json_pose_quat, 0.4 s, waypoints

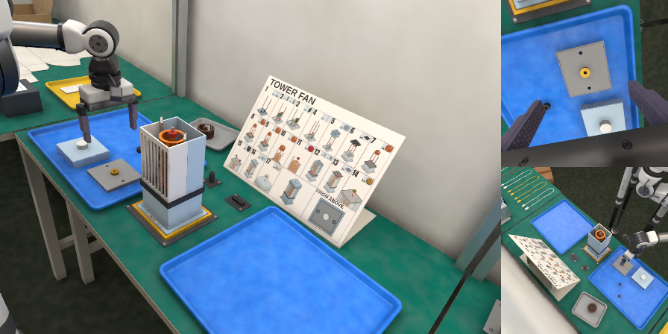R 544 109 147, 1 0 -100, -98 21 -1, 110. Base. Camera 36 -550 607, 74 38 -56, 52 -84 13
{"arm": {"position": [0.544, 0.109, 0.147], "rotation": [0.004, -0.627, 0.779, -0.001], "gripper": 0.110}, "base": [0.000, 0.000, 0.000]}

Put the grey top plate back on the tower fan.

{"arm": {"position": [0.546, 0.112, 0.016], "rotation": [0.006, -0.627, 0.779, -0.001]}}
